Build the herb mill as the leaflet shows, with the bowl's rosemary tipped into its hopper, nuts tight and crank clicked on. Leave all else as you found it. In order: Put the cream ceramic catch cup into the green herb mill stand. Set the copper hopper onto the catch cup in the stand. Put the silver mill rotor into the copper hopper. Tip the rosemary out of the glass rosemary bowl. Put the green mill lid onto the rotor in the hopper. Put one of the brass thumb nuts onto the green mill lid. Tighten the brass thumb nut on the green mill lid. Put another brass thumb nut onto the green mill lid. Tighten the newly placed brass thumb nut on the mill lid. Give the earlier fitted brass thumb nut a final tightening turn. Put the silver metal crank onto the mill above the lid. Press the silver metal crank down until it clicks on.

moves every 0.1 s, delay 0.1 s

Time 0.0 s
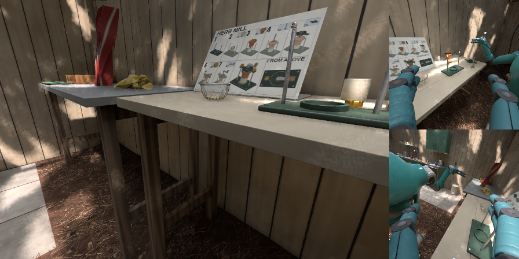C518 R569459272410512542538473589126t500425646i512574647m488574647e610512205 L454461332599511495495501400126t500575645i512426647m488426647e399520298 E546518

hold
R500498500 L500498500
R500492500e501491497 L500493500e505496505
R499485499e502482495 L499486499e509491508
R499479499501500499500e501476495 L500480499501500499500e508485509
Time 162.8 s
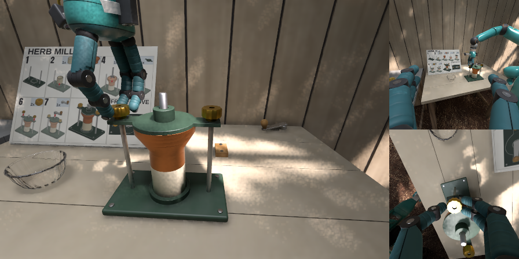C523 R473518312500600498506502600028t500477645i512522646m488522647e543435308 L387466209536511593593501464126t500575645i512426647m488426647e398527158 E474523

R501500500500440501500i500501500
R501500500500441501500t500499500
R501501500500441501500i500501500e504510505
R500499501500441501500
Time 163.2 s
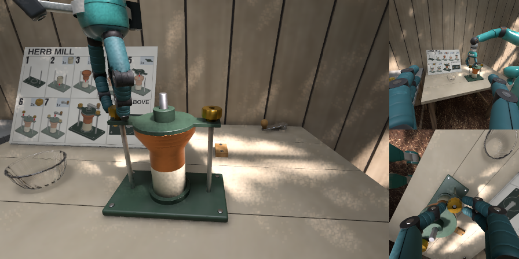C523 R473518312500600498426501567030t500476645i512523646m488523647e545440310 L387466209536511593593501464126t500575645i512426647m488426647e399528158 E474523

R500500500500441501500e502509504
R500501501500441501500
R500500501500440501500e502509503
R500499501500440501500
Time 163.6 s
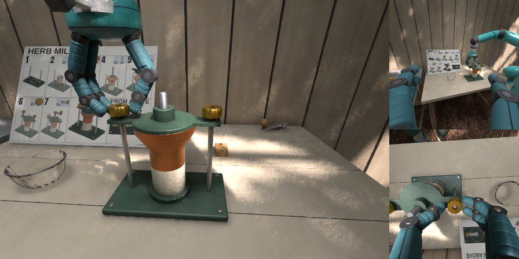C523 R473518312500600498401500485031t500476645i512523646m488523647e546444312 L387466209536511593593501464126t500575645i512426647m488426647e398527158 E474523

R499500500500441501500
R499501500500441501500e500508503
R499500500500441501500
R499499500500441501500
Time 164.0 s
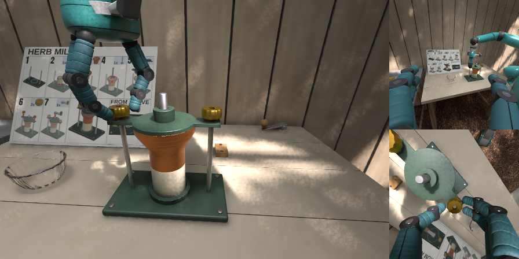C523 R473518313500600498450498413031t500476645i512523646m488523647e547448313 L387466209536511593593501464126t500575645i512426647m488426647e398527158 E474523

R499500500500441501500e500506501
R499500500500440501500
R499500500500441502500
R500501500500441502500e501507502
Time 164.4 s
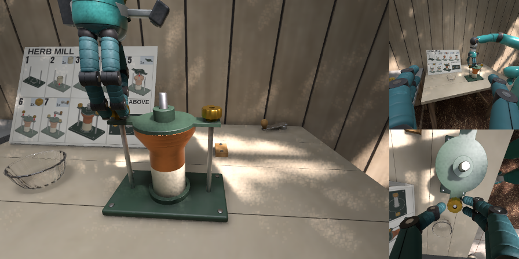C523 R472518312500600498537498407031t500476645i512523646m488523647e547452314 L387466209536511593593501464126t500575645i512426647m488426647e399528158 E474523

R500500500501441501500
R500499500501440501500
R500500499500445501500e500505501
R499500499500466501500
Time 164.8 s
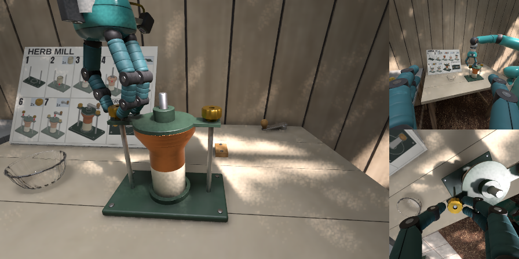C523 R472518312500600498595499469031t500476645i512523646m488523647e547454315 L387466209536511593593501464126t500575645i512426647m488426647e399527158 E474523

R500500500500488500500
hold
R500500500
Rt500504500i500496500m500495499
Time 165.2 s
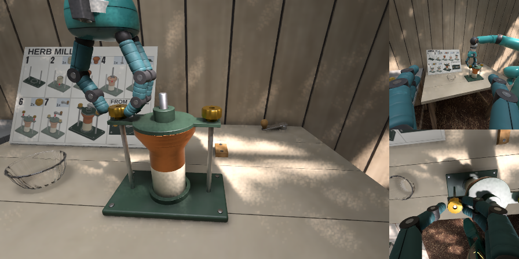C523 R472518312500600498599500489031t500476645i512523646m488523647e547454315 L387466209536511593593501464126t500575645i512426647m488426647e399528158 E474523

R500500500500501500500m500494499
R500500500500502500500t500504500i500496500m500494500
R500500500500504500500t500504500i500495500m500495500
R500500500500505500500t500504500m500501500
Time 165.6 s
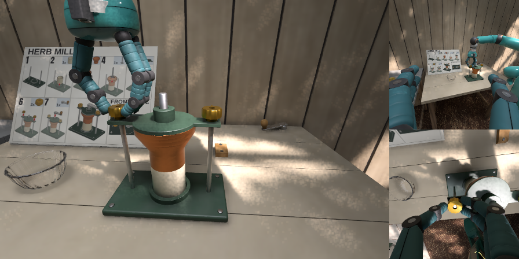C523 R472518312500600498599499486022t500480645i512519646m488519647e547454315 L387466209536511593593501464126t500575645i512426647m488426647e399528158 E474523

R500500500500508500500t500499500i500495500
R500500500500515500500t500506498i500495499m500493498
R500500501500532500500t500519491i500486494m500483494e500495499
R500500500500549499500t500523490i500485493m500481493
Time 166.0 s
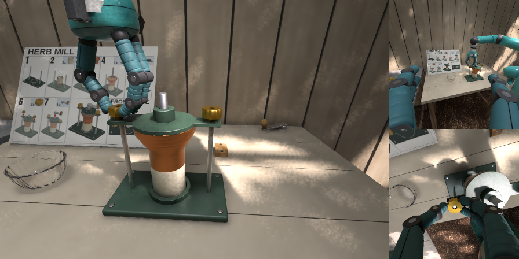C523 R473518312500600498591499460019t500481645i512517647m488517646e547454315 L387466209536511593593501464126t500575645i512426647m488426647e399528158 E474523

R500500500500557499500t500523489i500483493m500482493
R500500500500558499500t500525487i500481492m500480492e499492499
R500499500500558499500t500528485i500479490m500477490
R500499500500559499500t500531483i500476489m500475489
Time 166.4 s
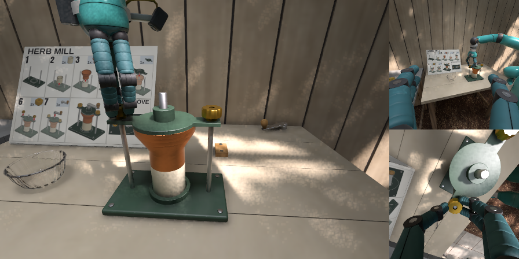C523 R473518313500600499529499404017t500483644i512516646m488517646e547450314 L387466209536511593593501464126t500575645i512426647m488426647e398527158 E474523

R500499500500559499500t500532482i500475488m500473488e500492497
R500499500500558499500
R500499499500558499500e499490497
R500499499500559499500
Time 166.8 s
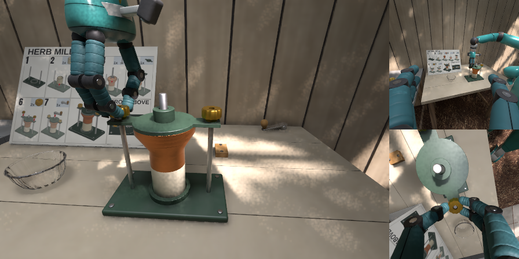C523 R473518313500600499444499417016t500483644i512516646m488516646e547447313 L387466209536511593593501464126t500575645i512426647m488426647e398528158 E474523

R500499499500558499500e499491497
R499499500500558499500
R499500500500558499500e497490496
R499500500500558499500
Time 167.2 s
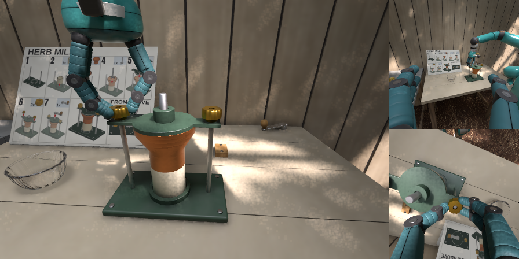C523 R473519312500600499401500490016t500483644i512516646m488516646e546444312 L387466209536511593593501464126t500575645i512426647m488426647e399528158 E474523

R499499500500558499500e497489496
R499499500499559499500
R499500500500558499500e496489495
R499499500500555499500
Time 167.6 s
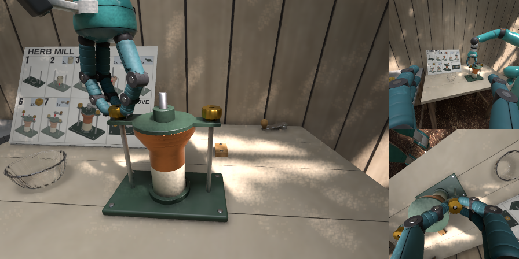C523 R473518312500600499428501569016t500483644i512516646m488516646e545439310 L387466209536511593593501464126t500575645i512426647m488426647e398527158 E474523

R500499501500534499500
R500500501499512499500
hold
R500499501500500500500
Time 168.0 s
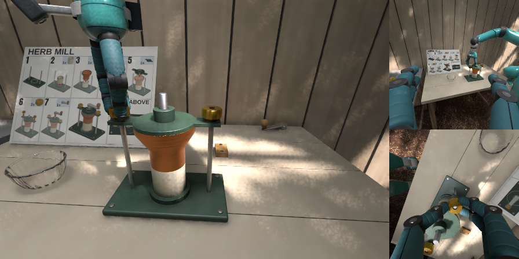C523 R473518312500600498452502588016t500483644i512516646m488516646e544438309 L387466209536511593593501464126t500575645i512426647m488426647e399528158 E474523

hold
hold
R500500501500515500500
R500500501500539499500e497492496
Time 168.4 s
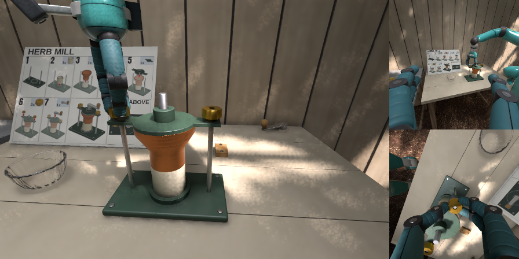C523 R473519312500600499460501592016t500483644i512516646m488516646e544438309 L387466209536511593593501464126t500575645i512426647m488426647e399528158 E474523

R500500501499555499500
R500500501499559499500e495487493
R500499501500544499500
R500500501500520499500
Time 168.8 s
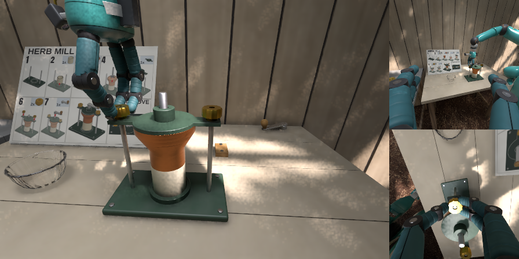C523 R473518312500600499534501594016t500483644i512516646m488516646e542432306 L387466209536511593593501464126t500575645i512426647m488426647e399527158 E474523

hold
hold
R501499501499504500500
R500500501500525500500
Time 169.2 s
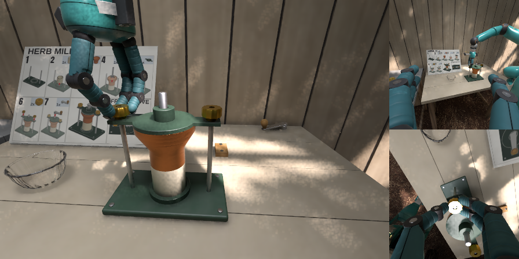C523 R473518312500600498541501591016t500483644i512516646m488516646e542432306 L387466209536511593593501464126t500575645i512426647m488426647e398527158 E474523

R500500501500547500500e496489493
R500500501500557499500
R500500502499555499500
R501500501500534500500
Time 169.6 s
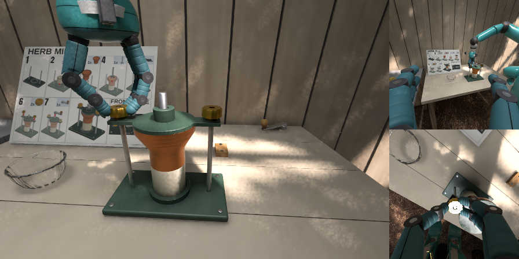C523 R472518312500600498592500539016t500483644i512516646m488517646e539428303 L387466209536511593593501464126t500575645i512426647m488426647e399527158 E474523

R501499501500513500500
R501499501500503500500
hold
hold
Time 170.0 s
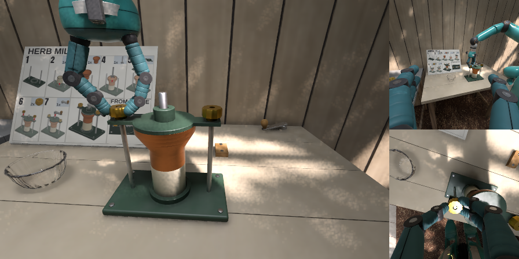C523 R472518312500600498596500528016t500483644i512516646m488516646e539427303 L387466209536511593593501464126t500575645i512426647m488426647e399527158 E474523

hold
Rt500519492i500486495m500484494
Rt500502500i500499500m500498500
Rt500499500i500501500m500501500
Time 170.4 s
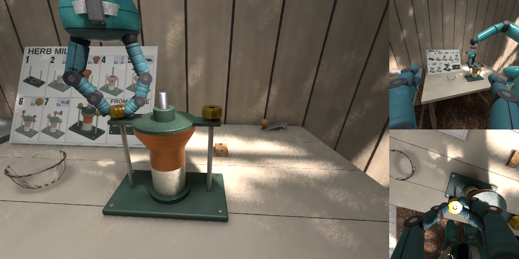C523 R472518312500600498596500528018t500482645i512516646m488517646e539427303 L387466209536511593593501464126t500575645i512426647m488426647e399527158 E474523

Rt500498500i500503500m500503500
Rt500498499i500504500m500504500
Rt500498499
Rt500498499m500503500
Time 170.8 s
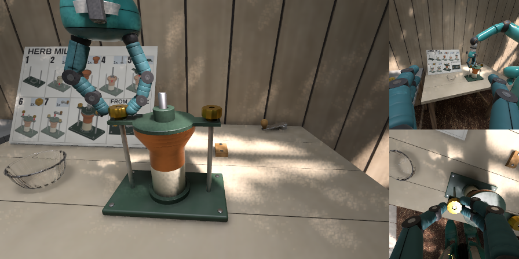C523 R473518312500600499596500528025t500478645i512520646m488520647e539427303 L387466209536511593593501464126t500575645i512426647m488426647e398527158 E474523

Rm500501500
Ri500501500m500502500
Rt500499501i500502500
R500500499500490500500
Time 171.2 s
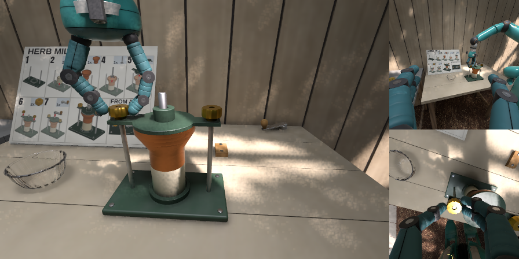C523 R473518312500600498596500528028t500477644i512521646m488522647e539427303 L387466209536511593593501464126t500575645i512426647m488426647e398527158 E474523

R500500499500469500500t500499501i500502500e501506504
R500501499500454501500
R500500500500449501500e506510507
R501500500500447501500
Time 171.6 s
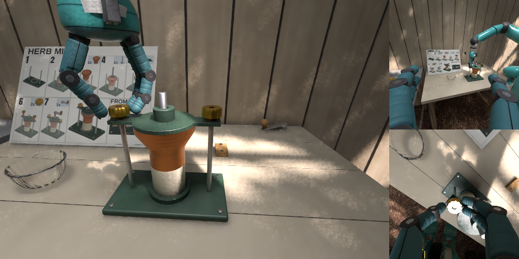C523 R473518312500600499564501577030t500476645i512523646m488523647e541431305 L387466209536511593593501464126t500575645i512426647m488426647e399527158 E474523

R501500500500448501500
R501501499500448501500e505511507
R500500500500447501500
R500500500500448501500e503509505
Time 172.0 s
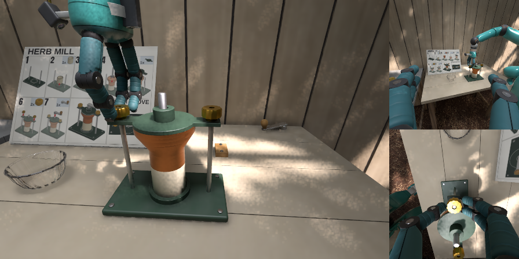C523 R473518312500600499489501599030t500476645i512523646m488523647e544436309 L387466209536511593593501464126t500575645i512426647m488426647e399527158 E474523

R500500500500449501500
R501500500500448501500
R501500500500448501500e503509504
R501500501500447501500
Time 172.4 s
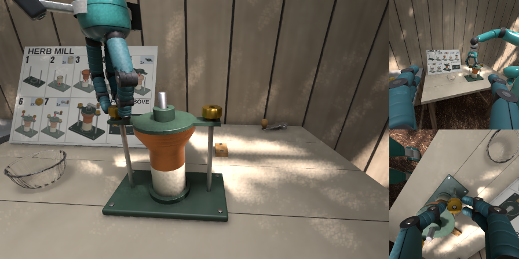C523 R473518312500600498422501563030t500476645i512523646m488523647e545440311 L387466209536511593593501464126t500575645i512426647m488426647e398527158 E474523

R500500501500448501500
R500501501500448500500e501508503
R500500500500447501500
R499499500500457501500
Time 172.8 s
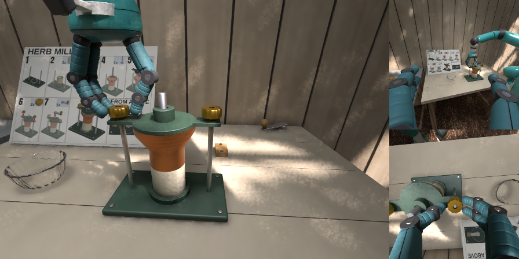C523 R473518312500600498401500489030t500476645i512523646m488523647e546444312 L387466209536511593593501464126t500575645i512426647m488426647e399527158 E474523

R500500500500478500500
hold
hold
hold
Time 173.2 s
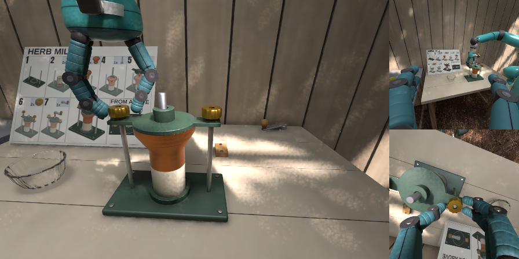C523 R473518312500600498405500470030t500476645i512523646m488523647e546445312 L387466209536511593593501464126t500575645i512426647m488426647e399527158 E474523

Rt500505500i500496500m500495500
hold
Rt500505500i500496500m500495500
Rt500505500i500496500m500495500
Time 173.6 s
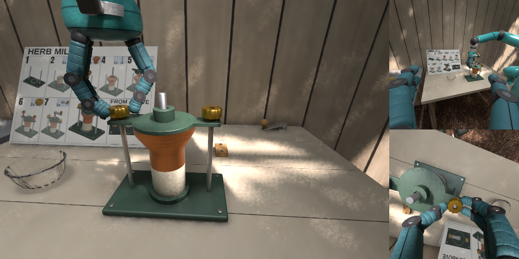C523 R473518312500600498405500470023t500480645i512520647m488519647e546445312 L387466209536511593593501464126t500575645i512426647m488426647e399527158 E474523

Rt500499500i500501500m500494500
Rt500505498i500496499m500496498
Rt500519492i500486495m500486494
Rt500527487i500479492m500481491
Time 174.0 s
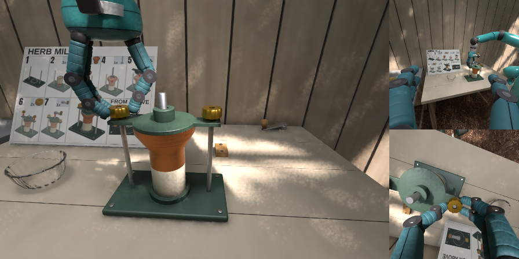C523 R473518312500600498405500470019t500481645i512519646m488517646e546445312 L387466209536511593593501464126t500575645i512426647m488426647e399527158 E474523

R500500500500511500500e500496499
R500500500500534500500m500480492
R500500499500552499500t500528485i500478491m500478490e498490496
R499500499500560499500t500531483i500476489m500475489
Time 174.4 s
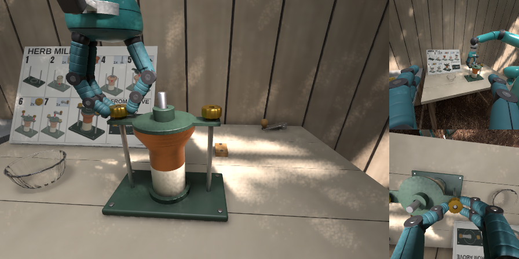C523 R473518313500600498401500513017t500483645i512518646m488516646e546443312 L387466209536511593593501464126t500575645i512426647m488426647e398527158 E474523

R499500498500549499500t500533480i500473487m500473487
R498500496500526500500i500470486m500482492
Rm500483492
hold
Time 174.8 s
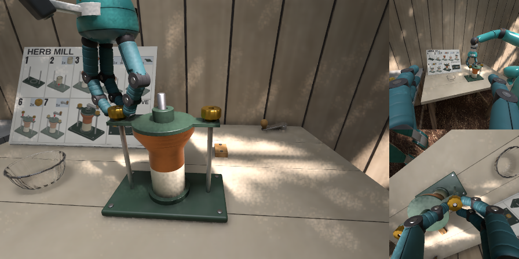C523 R474519313500600499416500554015t500483645i512519646m488511644e546441311 L387466209536511593593501464126t500575645i512426647m488426647e398528158 E474523

hold
Rt500520491i500482493m500490496
Rt500502500i500498500m500499500
Rt500499500i500501500m500501500
Rt500498500i500503500m500502500
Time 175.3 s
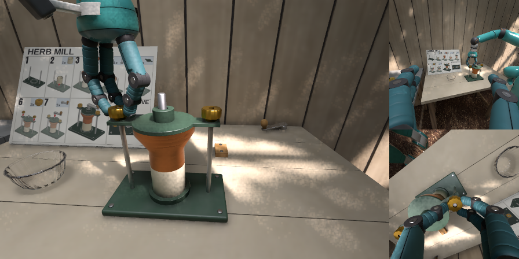C523 R474518313500600499416500555019t500480646i512520647m488512645e546441311 L387466209536511593593501464126t500575645i512426647m488426647e398528158 E474523

Rt500497499i500504500m500503500
R498500497499500500500t500494500i500507500m500510501
Rt500492500i500505500m500513501
Rt500495500i500503500m500514501
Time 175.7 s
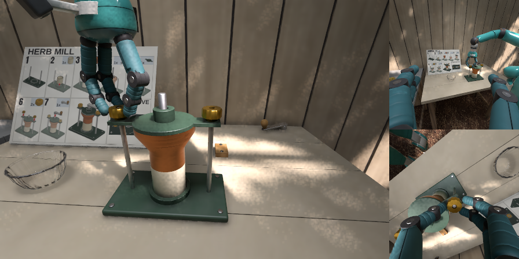C523 R473518312500600498417501555031t500475645i512526647m488521646e545441311 L387466209536511593593501464126t500575645i512426647m488426647e399528158 E474523

Rm500509500
Rm500502500
hold
hold
R500490500
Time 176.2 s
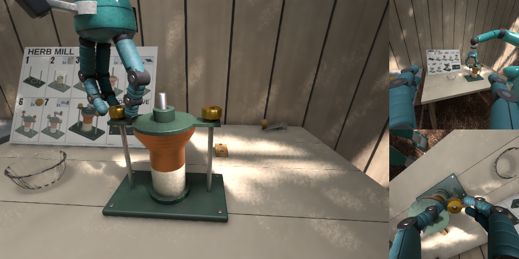C523 R473519312500600498417501555037t500473645i512527647m488527646e545441311 L387466209536511593593501464126t500575645i512426647m488426647e399528158 E474523

R501480500500499500500e503488496
R505474500500491500500
R512473499500481500500
R523477499500472500500
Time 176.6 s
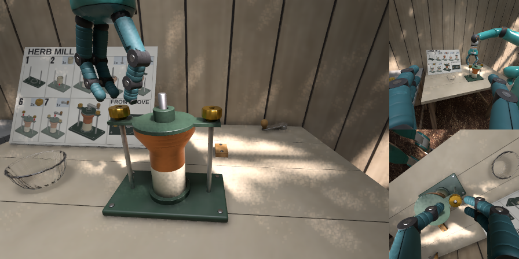C523 R475510312500600498412501547037t500473645i512527647m488527646e549437310 L387466209536511593593501464126t500575645i512426647m488426647e399528158 E474523

R534482499500464500500
R539490498500461500500e537498501
R540496498500460499500e538500500
R540502497500459499500e538505500
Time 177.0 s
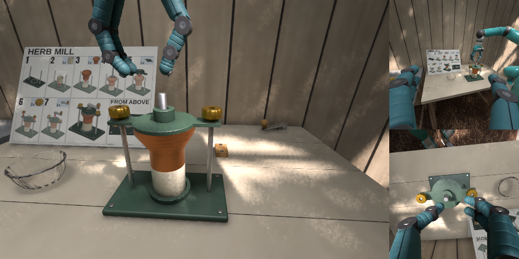C523 R489503311500600499400500495037t500473645i512527647m488527646e565436310 L387466209536511593593501464126t500575645i512426647m488426647e399528158 E474523

R539507498500460500500e537508499
R534513499500464500500e532509498
R527518498499470499500
R515518499499480499500
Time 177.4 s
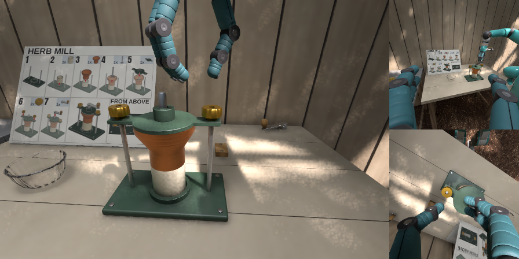C523 R505507310501600500418501442037t500473645i512527647m488527646e579440309 L387466209536511593593501464126t500575645i512426647m488426647e398527158 E474523

R505516500500489500500
R501509500
hold
R500500500500500500500
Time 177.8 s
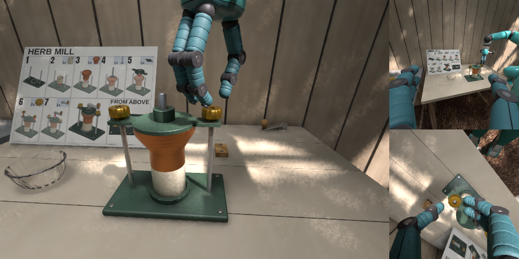C523 R508513310502600500428501431037t500473645i512527647m488527646e581442310 L387466209536511593593501464126t500575645i512426647m488426647e399528158 E474523

hold
hold
R500504500
R500509500
R500511500
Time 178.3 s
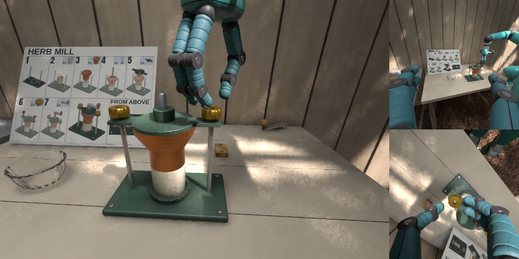C523 R508514310502600500428501431037t500473645i512527647m488527646e581443310 L387466209536511593593501464126t500575645i512426647m488426647e399528158 E474523

R500510500
R500508500500500499500
R500506500
hold
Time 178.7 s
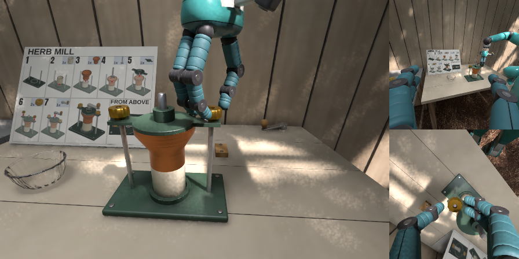C523 R508518310502600500428501431037t500473645i512527647m488527646e580445311 L387466209536511593593501464126t500575645i512426647m488426647e399528158 E474523

hold
hold
Rt500504501i500494500m500496501
hold
Rt500504500m500496500
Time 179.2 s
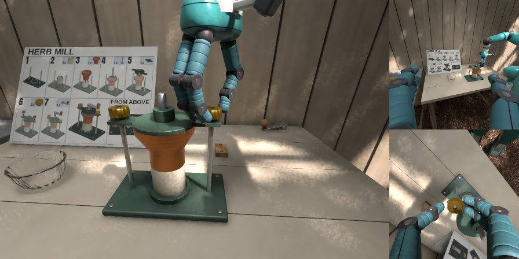C523 R508518310502600500428501431032t500475646i512523647m488525647e580445311 L387466209536511593593501464126t500575645i512426647m488426647e399528158 E474523

Rt500506500i500494500m500495500
Rt500506500i500494500m500494500
Ri500494500
Rt500501500i500499500m500495500
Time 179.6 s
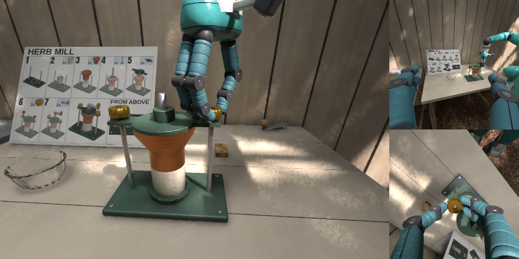C523 R508518310502600500428501431022t500480646i512518647m488520647e580445311 L387466209536511593593501464126t500575645i512426647m488426647e399528158 E474523

Rt500507497i500494498m500495498
Rt500521491i500484493m500485494
Rt500532483i500474488m500476489
R500500500500513500500t500526487i500479491m500481492
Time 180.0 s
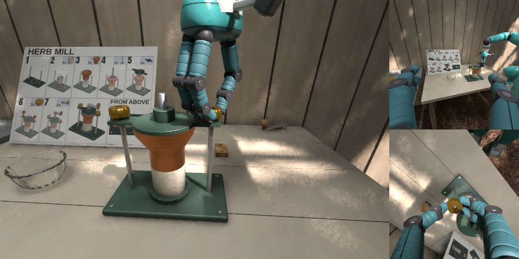C523 R508518310502600499428501431018t500482645i512517646m488518646e580445311 L387466209536511593593501464126t500575645i512426647m488426647e399528158 E474523

R500499500501537500500t500527487i500478491m500479492e500494498
R500499499501553500500t500525487i500479491m500480492
R500499500501558500500t500527486i500478490m500478491
R499499500501547500500t500530483i500476489m500475489e498493498
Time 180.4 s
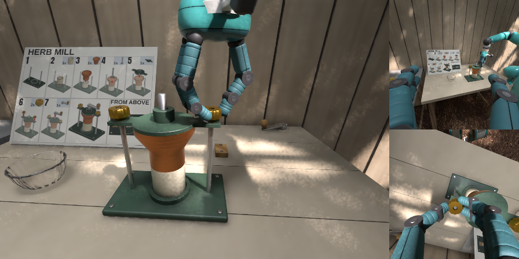C523 R508519309502600499400502491016t500483645i512515646m488518646e580443311 L387466209536511593593501464126t500575645i512426647m488426647e399528158 E474523

R499499501501524499500t500533481i500474487m500472487
hold
hold
R500499502500505500500
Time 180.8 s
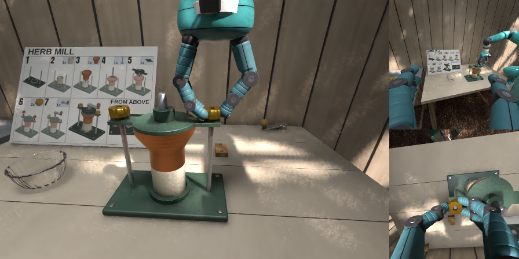C523 R508518309503600499401503512016t500483645i512515646m488518646e579441310 L387466209536511593593501464126t500575645i512426647m488426647e399528158 E474523

R500499501501525500500
R499499501501547500500
R499499501501558499500e498493498
R499499501501556499500
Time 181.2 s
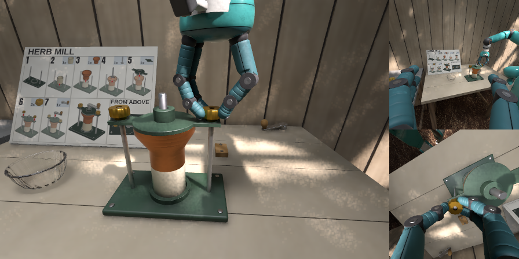C523 R508519309502600499424502565016t500483645i512515646m488518646e579440310 L387466209536511593593501464126t500575645i512426647m488426647e399528158 E474523

R500500501501535499500
R500499501501513500500
hold
hold
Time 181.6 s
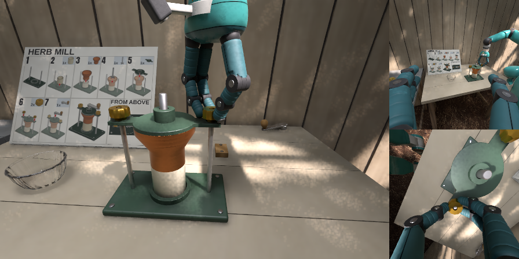C523 R508519309502600499447502585016t500483645i512515646m488518646e578439310 L387466209536511593593501464126t500575645i512426647m488426647e399528158 E474523

hold
R500499501500525500500
R500499501501549499500e496493498
R500500501501558499500
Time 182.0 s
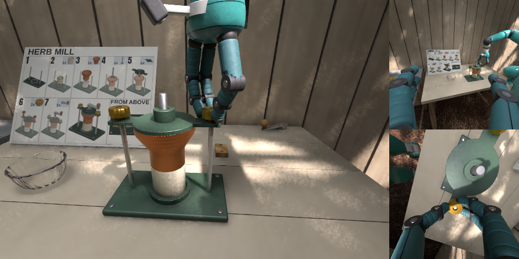C523 R507519309502600499480501598016t500483645i512515646m488518646e578438309 L387466209536511593593501464126t500575645i512426647m488426647e399528158 E474523

R500500501501555499500
R501499501501535500500e498493497
R501499501500513500500
R501499501500503500500
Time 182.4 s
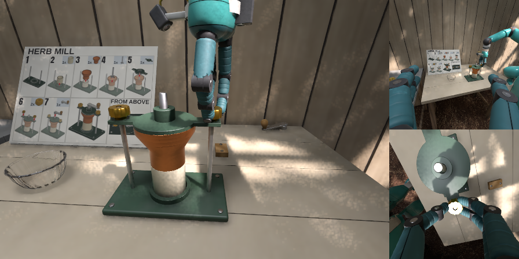C523 R507519309502600499532500595016t500483645i512515646m488518646e577436308 L387466209536511593593501464126t500575645i512426647m488426647e399527158 E474523

hold
hold
R501499500500504499500
R501500501501524499500
